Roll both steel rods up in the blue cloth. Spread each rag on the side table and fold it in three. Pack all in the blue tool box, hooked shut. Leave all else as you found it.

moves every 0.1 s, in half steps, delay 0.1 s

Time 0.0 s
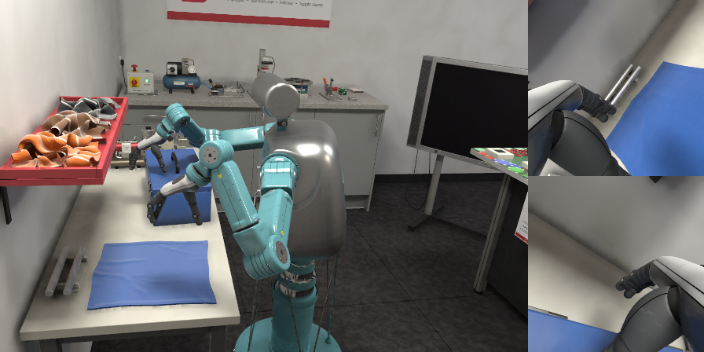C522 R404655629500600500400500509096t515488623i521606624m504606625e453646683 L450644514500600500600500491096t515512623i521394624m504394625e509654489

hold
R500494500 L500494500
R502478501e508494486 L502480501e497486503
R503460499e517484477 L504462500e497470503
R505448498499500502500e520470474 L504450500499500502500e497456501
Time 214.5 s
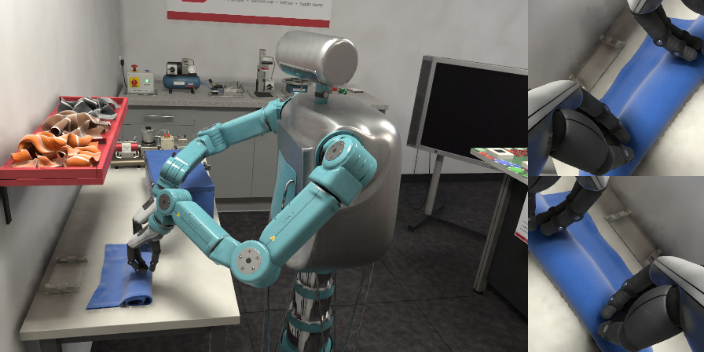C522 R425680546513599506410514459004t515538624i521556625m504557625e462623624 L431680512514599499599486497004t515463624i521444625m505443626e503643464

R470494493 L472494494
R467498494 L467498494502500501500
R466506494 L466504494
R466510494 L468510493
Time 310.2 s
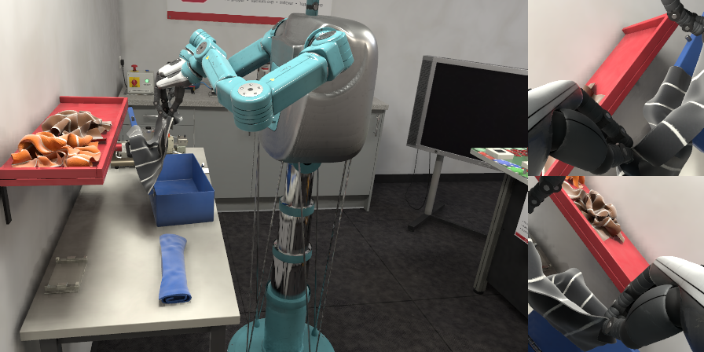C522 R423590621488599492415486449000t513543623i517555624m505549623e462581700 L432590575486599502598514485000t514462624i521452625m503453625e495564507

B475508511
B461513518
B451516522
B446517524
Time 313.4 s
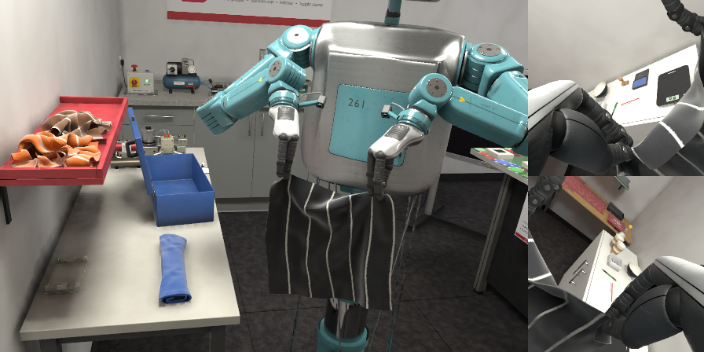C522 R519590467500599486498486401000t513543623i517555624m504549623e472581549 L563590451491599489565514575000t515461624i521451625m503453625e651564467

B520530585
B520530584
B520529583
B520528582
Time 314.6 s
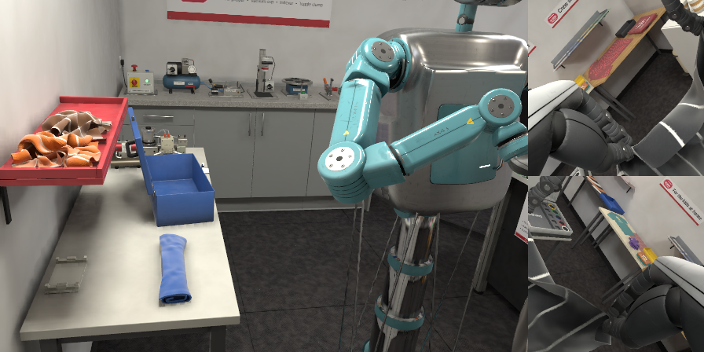C522 R630590422509599489563486424000t513543623i517555624m504549623e543581452 L675590437500599486500514599000t515461624i521451625m503454625e731564508

B513518553
B512516548
B511515542
B510513537
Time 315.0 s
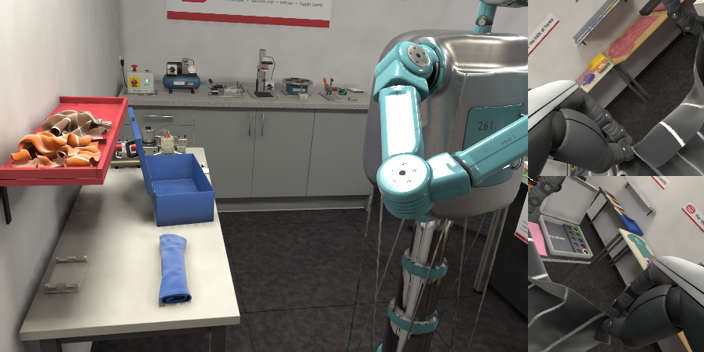C522 R658590423511599490574486434000t513543623i517555624m504549623e567581438 L699590446502599486485514598000t516461624i521451625m503454624e744564524

B509511532
B507509526
B505507520
B504505515
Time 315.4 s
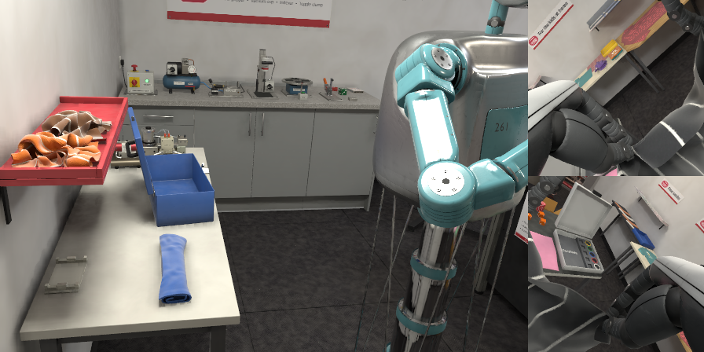C522 R673590425511599491580486441000t513543623i517555624m504549623e584581432 L712590452503599486476514596000t516461624i521451625m503454624e751564535

B502503509
hold
hold
hold
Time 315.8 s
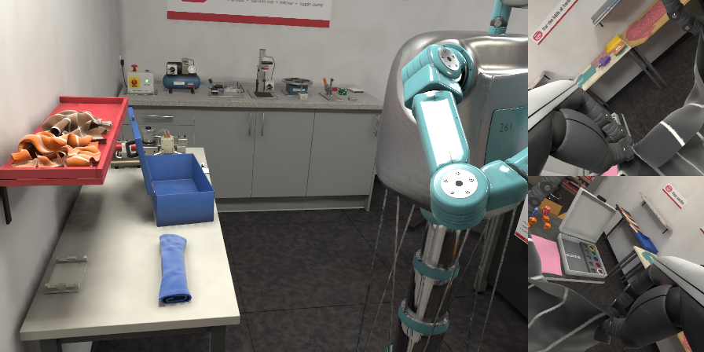C522 R677590427512599492581486443000t513543623i517555624m504549623e588581431 L715590454504599486474514596000t516461624i521451625m503454624e752564539

hold
hold
hold
hold
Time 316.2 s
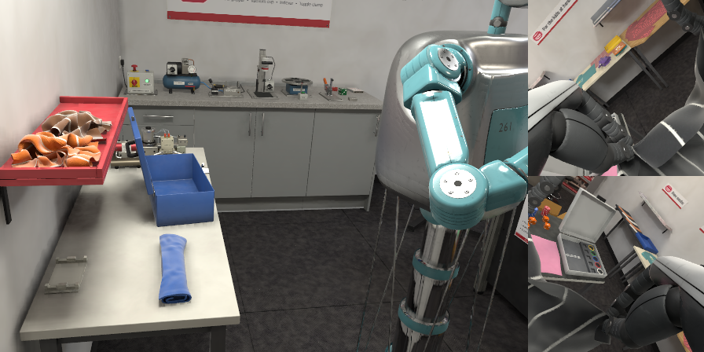C522 R677590426512599492581486443000t513543623i517555624m504549623e588581431 L715590454504599486474514596000t516461624i521451625m503454624e752564539

hold
B500500501
B499501505
B498502511
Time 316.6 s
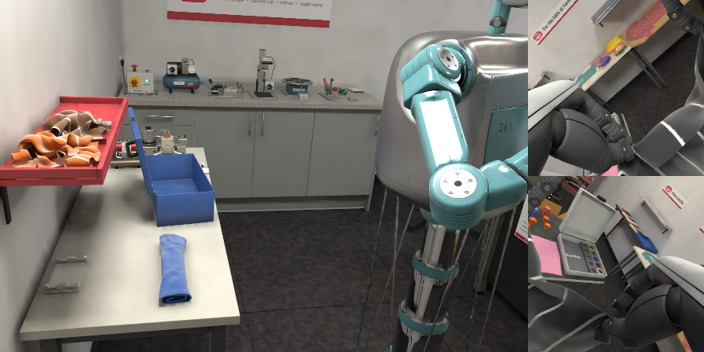C522 R677590427512599492581486443000t513543623i517555624m504549623e588581431 L715590454504599486474514595000t516461624i521451625m503454624e752564539

B497504518
B496505525
B494506531
B493506537
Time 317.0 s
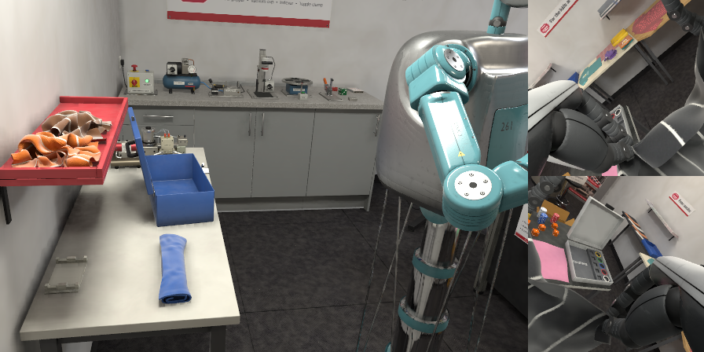C522 R684590432512599493585486449000t513543623i517555624m504549623e594581430 L721590461505599487468514594000t516461624i521451625m503454624e752564547

B492507543
B491509549
B490510554
B490510559
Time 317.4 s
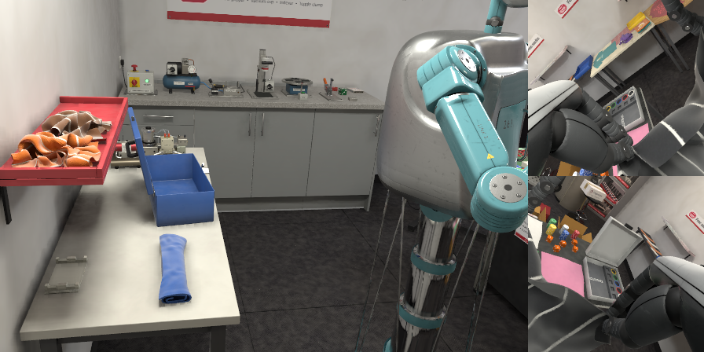C522 R698590444513599494591486461000t513543623i517555624m504549623e608581431 L730590479506599487455514588000t516461624i521451625m503454624e750564567

B489511563
B487512567
B486512571
B486513575
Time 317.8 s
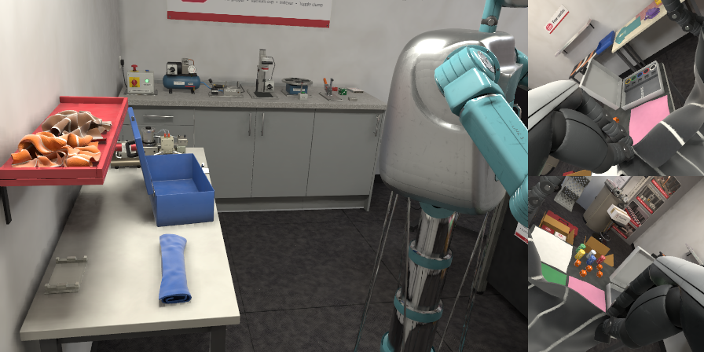C522 R715590466514599497597486479000t513543623i517555624m504549623e629581435 L740590506509599489439514578000t516461624i521451625m503454624e742564595

B486513578
B485514580
B485514581
B485514583
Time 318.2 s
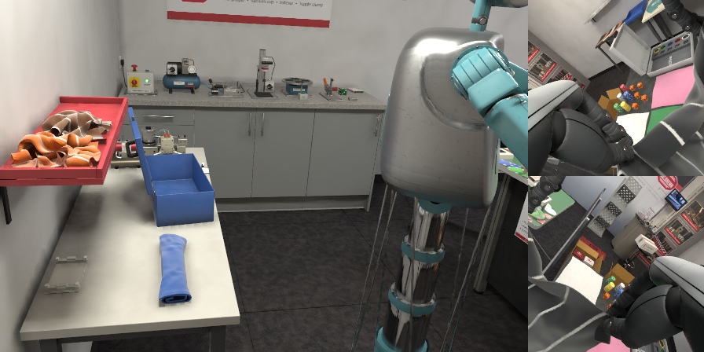C522 R729590496514599500599486503000t513543623i517555625m504549623e653581445 L744590541511599491422514561000t516461624i521451625m503454624e725564627

B484514584
B484515584
B484515584
B485514583
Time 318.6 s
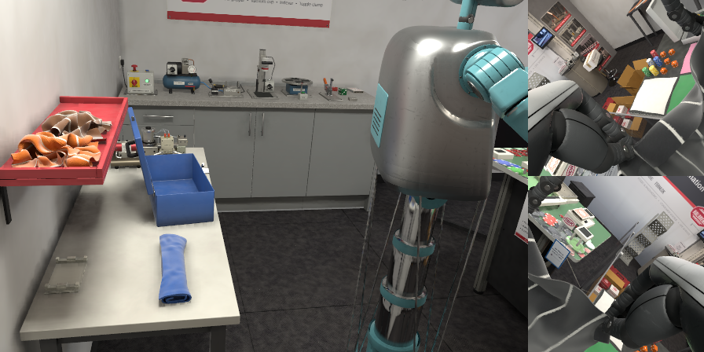C522 R736590531514599504595486528000t513543623i517555625m504549623e675581462 L739590578513599494409514539000t516461624i521451625m503454624e699564657

B485513581
B485513580
B485514578
B486513575
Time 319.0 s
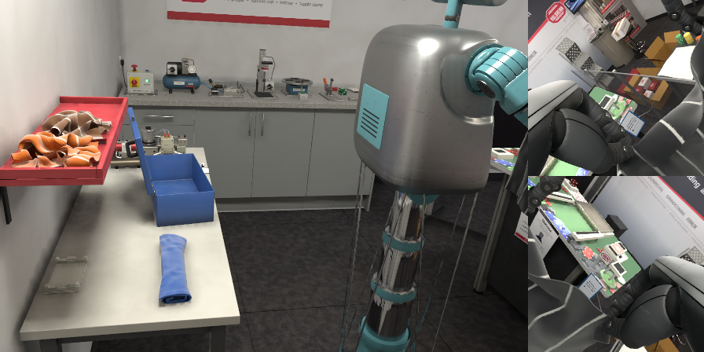C522 R734590565512599507585486551000t513543623i517555625m504549623e692581483 L725590611514599498402514516000t517461624i521451625m503455624e666564678

B487512571
B488512567
B489511563
B489510559
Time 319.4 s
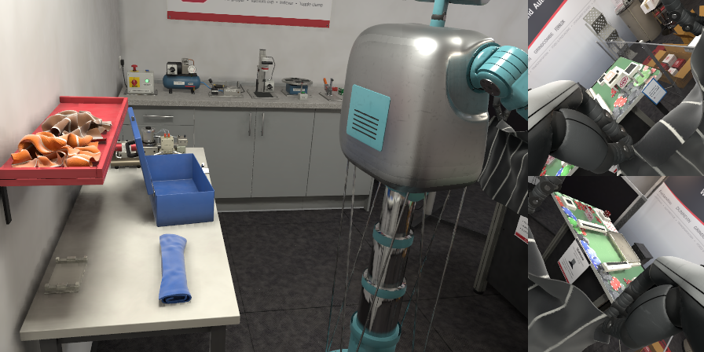C522 R725590594510599510572486568000t513543623i517555625m504549623e702581505 L707590637514599501401514494000t517461624i521451625m503455624e635564690

B490510554
B491509548
B492508542
B493506537
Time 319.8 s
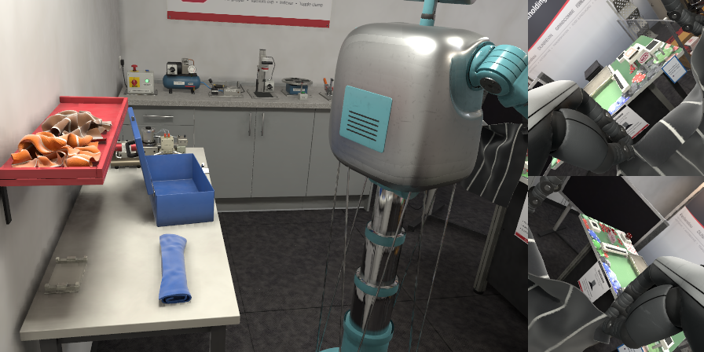C522 R715590613509599511561486578000t513543623i517555625m504549623e706581523 L690590653514599503403514479000t517461624i521451625m503455624e609564694

B495505531
B496504525
B497504518
B498502511
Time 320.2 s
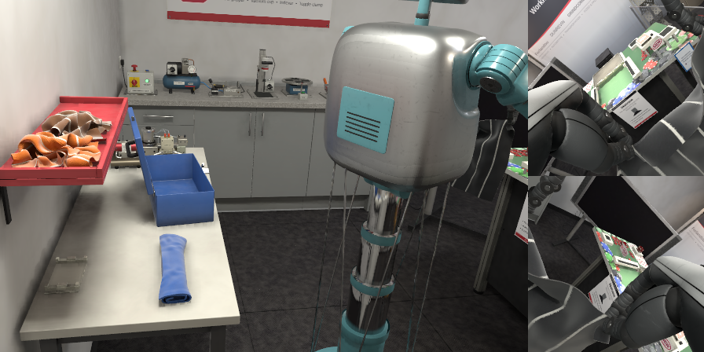C522 R708590623508599512554486583000t513543623i517555625m504549623e707581534 L680590660514599504406514470000t517461624i521451625m503455624e594564694

hold
hold
hold
hold
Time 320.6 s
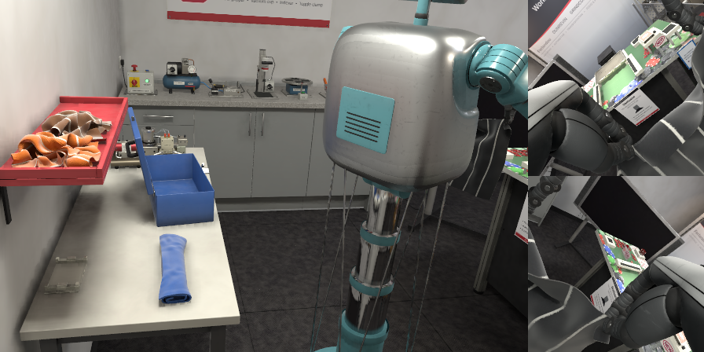C522 R707590624508599512552486584000t513543623i517555625m504549623e708581536 L678590661513599504406514469000t517461624i521451625m503455624e591564694

hold
hold
hold
hold
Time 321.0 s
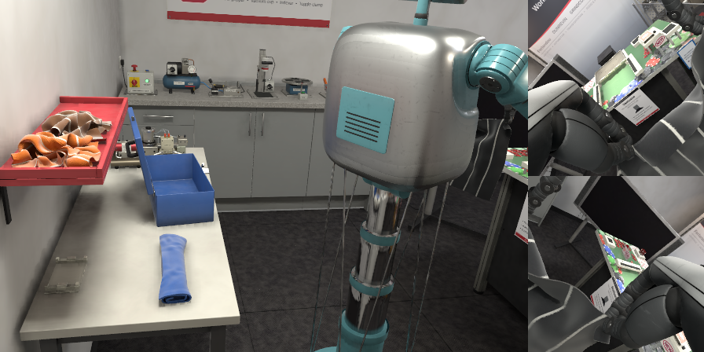C522 R707590624508599512552486584000t513543623i517555625m504549623e708581536 L678590661513599504406514469000t517461624i521451625m503455624e591564694

hold
hold
hold
hold
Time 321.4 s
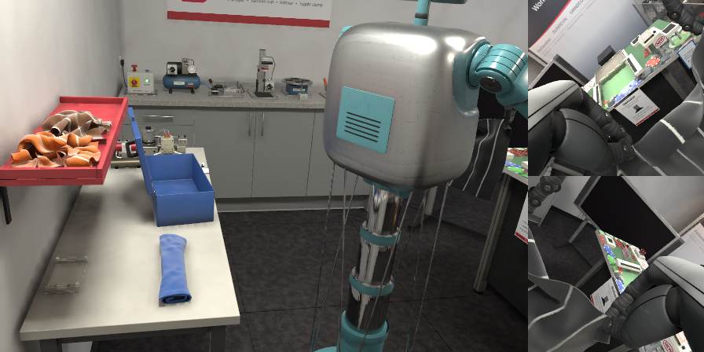C522 R707590624508599512552486584000t513543623i517555625m504549623e708581536 L678590661513599504406514469000t517461624i521451625m503455624e591564694

hold
B500500502
B500500508
B500500517
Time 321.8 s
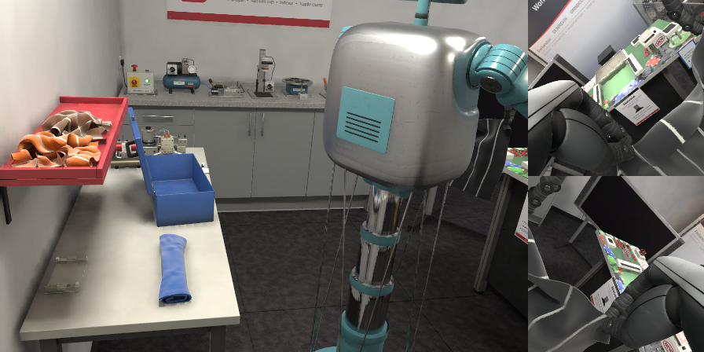C522 R707590625508599512552486584000t513543623i517555625m504549623e708581536 L678590662513599504406514469000t517461624i521451625m503455624e591564694

B499500526
B499501534
B499501542
B499501550
